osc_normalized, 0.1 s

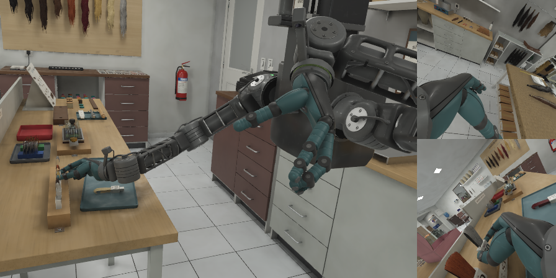R 741 -264 67, 95 2 -32, 2 -100 1, 13, tips 18 26 124, 17 64 125, 7 45 63, -10 44 55. L 453 456 380, 81 1 -59, 25 -91 33, 96, tips 15 12 123, 21 -106 124, 4 -106 125, -13 -107 122. Base. Camera 692 826 512, -36 -89 -28, -93 36 8

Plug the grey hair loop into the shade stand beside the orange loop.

[0.000, 0.004, -0.024, 0.000, 0.000, 0.000, 1.00, -0.007, 0.000, 0.000, 0.000, 0.000, 0.000, 0.000, 0.000, 0.000, 0.000, 0.000, 0.000, 0.000, 0.000, 0.000, 0.000, 0.000, 0.000, -1.00, 0.000, 0.000, 0.000, 0.000, 0.000, 0.000, 0.000, 0.000, 0.000, 0.000, 0.000, 0.000, 0.000, 0.000, 0.000]
